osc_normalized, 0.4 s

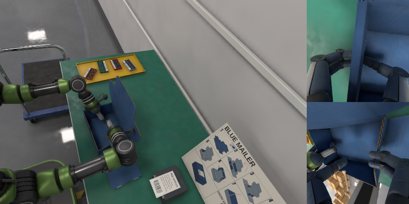R 502 -68 81, 1 49 -87, 1 -87 -49, 45, tips 0 -32 130, 12 31 131, -12 31 131. L 512 120 10, 36 6 -93, 4 -100 -5, 13, tips 0 17 125, 12 -13 128, -12 -13 128. Base. Camera 354 -502 913, 40 50 -76, 88 -45 16

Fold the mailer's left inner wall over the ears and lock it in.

[0.000, 0.000, 0.000, 0.000, 0.000, 0.000, 0.14, 0.000, 0.000, 0.000, 0.000, 0.000, 0.000, 0.000, 0.000, 0.000, 0.000, 0.000, 0.000, 0.001, -0.007, -0.004, 1.00, 0.000, -0.029, 0.003, 0.000, 0.036, -0.002, 0.000, 0.033, -0.005, 0.000, 0.000, 0.000]
